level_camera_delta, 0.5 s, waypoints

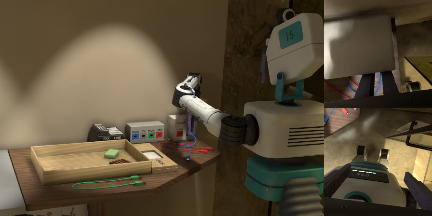R 487 283 1865, 0 100 0, 94 0 35, 128. L 166 599 2156, 0 100 0, 92 0 39, 15. Base. Camera 642, 1 22 98, 100 -4 0

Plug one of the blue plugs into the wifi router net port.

R499501503500500500500 L494503512509500504486
